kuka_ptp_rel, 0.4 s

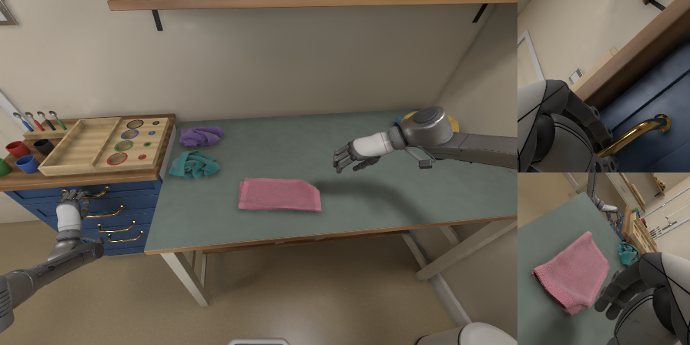R joints 66 75 -89 87 -29 43 68, 627 -285 902, 29 15 -95, -7 99 13, 42, tips 14 21 134, 25 80 135, 7 80 135, -11 80 131. L joints 22 51 -61 48 91 66 -7, 646 665 728, 92 23 -32, -31 -8 -95, 2, tips 17 -42 133, 24 -59 134, 6 -60 134, -11 -62 132. Torso joints 692. Base. Head 0 46. Camera 136 1 1392, 69 0 -72, 0 -100 0

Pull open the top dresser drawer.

R: PTP_REL {A1 -0.05, A2 0.12, A3 0.04, A4 0.14, A5 0.01, A6 -0.04, A7 -0.05}
L: PTP_REL {A1 -0.11, A2 0.17, A3 0.07, A4 0.39, A5 0.06, A6 0.04, A7 -0.21}
L: GRIP(0.0)
L: SET_thumb({thumb_x 3.1, thumb_y -19.6, thumb_z -11.5})
L: SET_index({index_x -2.0, index_y 10.8, index_z -6.1})
L: SET_middle({middle_x -1.0, middle_y 6.1, middle_z -3.1})
L: SET_ring({ring_x 0.0, ring_y 4.0, ring_z -2.0})
